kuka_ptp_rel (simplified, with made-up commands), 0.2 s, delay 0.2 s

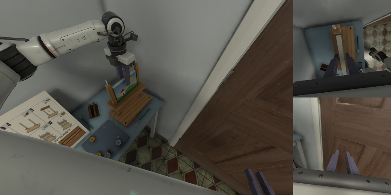R joints -60 -2 29 121 -53 27 -111, 266 -377 832, 96 -1 -29, -1 -100 0, 26. L joints 80 41 -77 88 -98 97 24, 515 228 947, 0 0 -100, -38 -92 0, 30. Torso joints 391. Base. Head 14 53. Camera 142 18 1352, 59 15 -80, 25 -97 0

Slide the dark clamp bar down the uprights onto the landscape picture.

L: PTP_REL {A1 2.42, A2 -0.18, A3 1.15, A4 -0.03, A5 1.67, A6 2.83, A7 0.23}
